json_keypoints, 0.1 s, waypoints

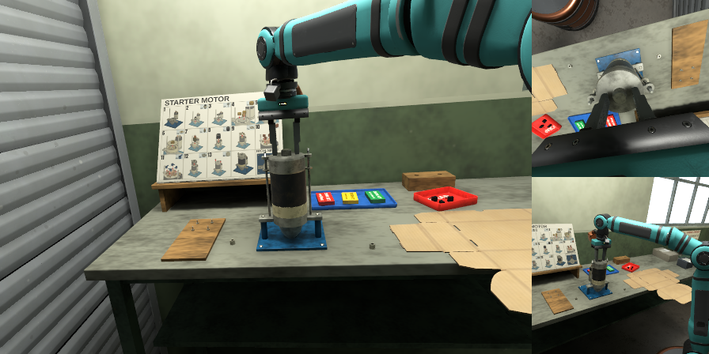R 727 38 237, 0 0 -100, 45 89 0, 40. Camera 61 352 385, 90 -35 -28, -38 -92 -8
{"arm": {"points": [726.9, 38.5, 357.2, 713.3, 11.4, 237.2, 740.4, 65.3, 237.1]}}

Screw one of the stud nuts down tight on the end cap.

{"arm": {"points": [726.4, 38.7, 362.7, 712.9, 11.6, 242.8, 740.1, 65.5, 242.7]}}
